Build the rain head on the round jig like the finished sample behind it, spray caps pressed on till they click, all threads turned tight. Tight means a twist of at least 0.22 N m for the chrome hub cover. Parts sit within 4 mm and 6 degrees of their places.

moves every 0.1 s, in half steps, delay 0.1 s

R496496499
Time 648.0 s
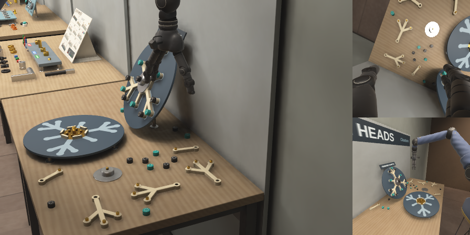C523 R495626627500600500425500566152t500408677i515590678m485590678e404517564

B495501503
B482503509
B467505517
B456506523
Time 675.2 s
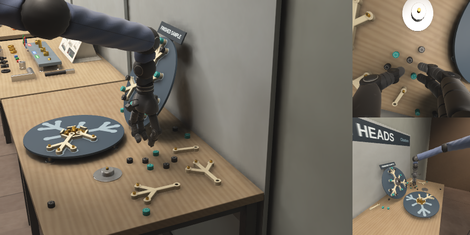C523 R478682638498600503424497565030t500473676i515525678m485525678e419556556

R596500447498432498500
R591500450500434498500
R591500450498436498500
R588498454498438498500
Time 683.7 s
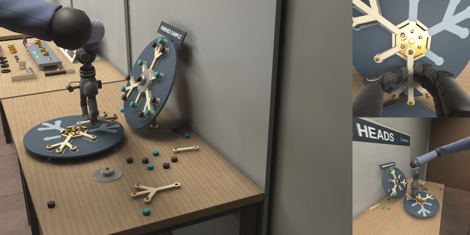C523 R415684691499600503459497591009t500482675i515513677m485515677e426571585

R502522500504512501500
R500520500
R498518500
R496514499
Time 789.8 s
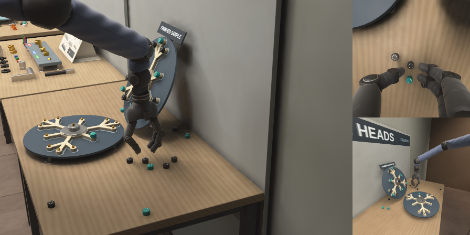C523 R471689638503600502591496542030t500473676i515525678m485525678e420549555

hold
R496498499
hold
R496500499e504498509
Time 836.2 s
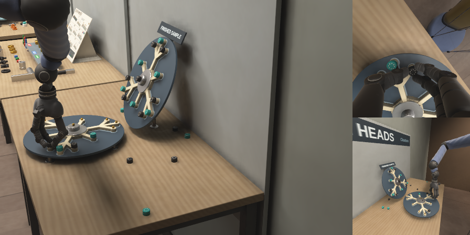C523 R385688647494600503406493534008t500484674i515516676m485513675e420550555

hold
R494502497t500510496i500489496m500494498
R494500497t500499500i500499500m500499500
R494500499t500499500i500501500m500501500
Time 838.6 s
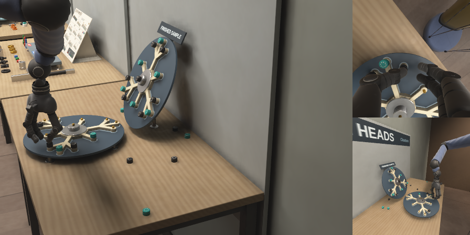C523 R379684649493600503406492535026t500476675i515525678m485525678e420551556

R487464502
R502454490t500495501
R532462463502502502500t500505497m500501500
R563480437500504500500t500507496
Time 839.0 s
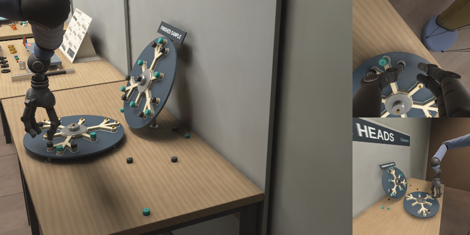C523 R379677649490599504407490534037t500466680i515525678m485525678e417547550

R583496420500506498500t500506497
R589502419500508498500
R591506418498508498500
R589506419498506498500
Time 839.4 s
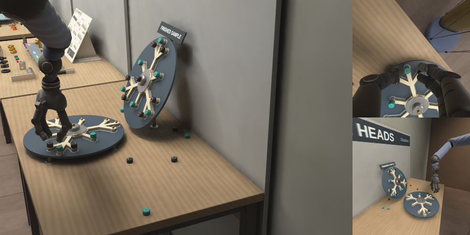C523 R397677632491600504408490539030t500472677i515525678m485526678e408538532

R587504419498506498500
R590504415498506498500
R590504415499508496500
R589504419499508496500e467496459
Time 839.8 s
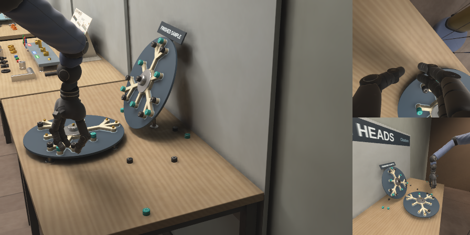C523 R416678614492600503410491543030t500473677i515525678m485526678e400531523

R587504417499506496500e472504468
R592504416499506496500e477498473
R592504412498508498500e487492485
R587506419498506498500e495498495
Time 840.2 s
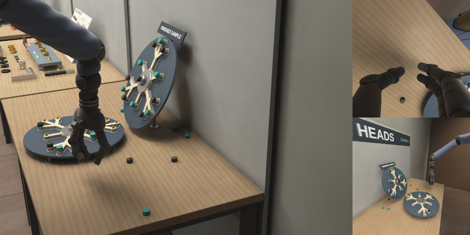C523 R436680596494600504412493548030t500473677i515525678m485526678e395530517

R589506417499506496500e498502500
R589504417499506496500e502504502
R587504417499508496500
R587502419497508495500
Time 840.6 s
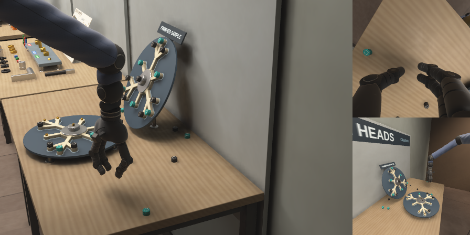C523 R457682576495600503415494553030t500473677i515525678m485526678e394530516

R587504419497506495500
R584506423499506496500
R567514438498506498500
R550522455
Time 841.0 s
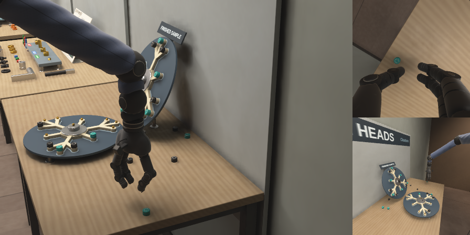C523 R473683561496600503417495556030t500473677i515525678m485526678e398531520

R527526475
R511524488
R501514496499500496500
hold
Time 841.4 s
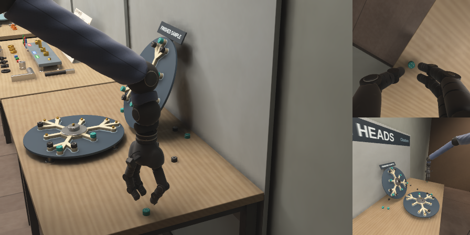C523 R479689556496600502418496557030t500473677i515525678m485526678e400533523

hold
hold
hold
R495516503500502500500
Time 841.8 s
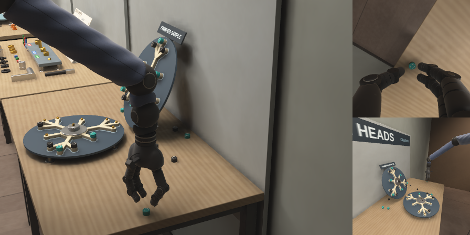C523 R479690556498600502418497557030t500473677i515525678m485526678e400533523

R493532505
R493540505
R495538503
R496532499
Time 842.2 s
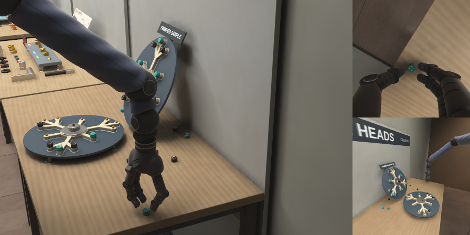C523 R479697557497600502418497558030t500473677i515525678m485526678e403536527

R494524499
R496510501
hold
hold
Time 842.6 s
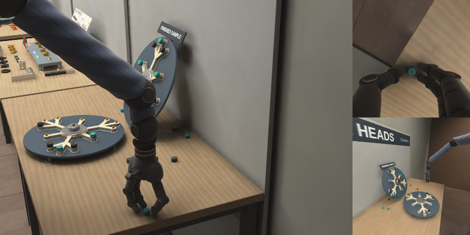C523 R479700557499600502418498558029t500473676i515525678m485526678e404537528

Rt500502501i500497500m500497500
Rt500503501i500496500m500496500
Ri500496500m500496500
Rt500503501i500496500m500496500
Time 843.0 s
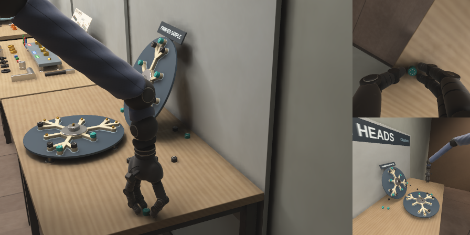C523 R479700556499600501418499558024t500475676i515522678m485522678e404537528

Ri500496500m500496500
Rt500504500i500496500m500496500
Rt500504500i500496500m500496500
Ri500496500m500496500
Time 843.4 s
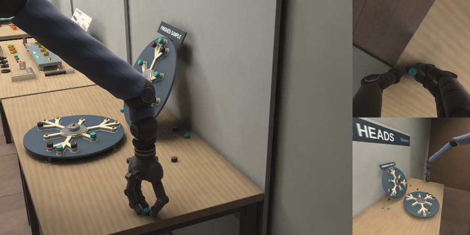C523 R479700556499600501418499558020t500476676i515518678m485518678e404537528

Ri500496500m500496500
Rt500501500i500496500m500496500
Rt500499500i500496500m500496500
Ri500496500m500496500
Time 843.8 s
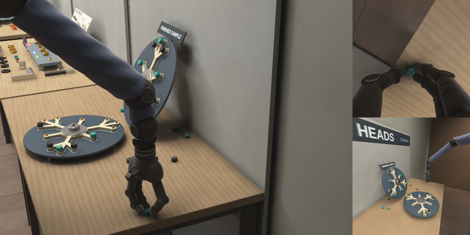C523 R479700557499600501418499558015t500475676i515513678m485513678e404537528

Ri500495500m500495500
Rt500499501i500495500m500495500
Rt500499501i500501500m500495500
Rt500509498i500493497m500493497
R496510501t500520493i500485493m500486493
Rt500529487i500479489m500480489
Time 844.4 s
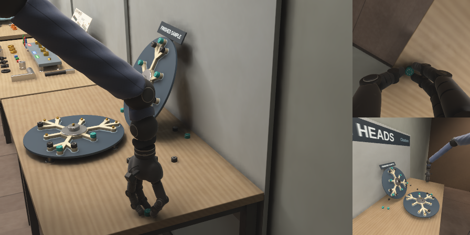C523 R479700557499600501418498558012t500474676i515509677m485508678e404537528

hold
Ri500480490
hold
Rt500526489
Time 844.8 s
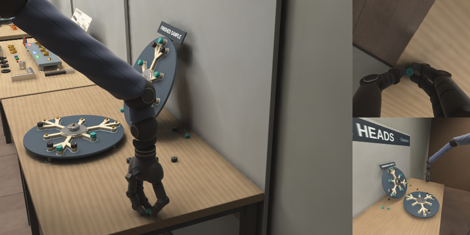C523 R479700556499600501418498558008t500476674i515508677m485507676e404537528

hold
R493504503
R493500503
R493482503
R490458508
R472436527502500502500
R447432553
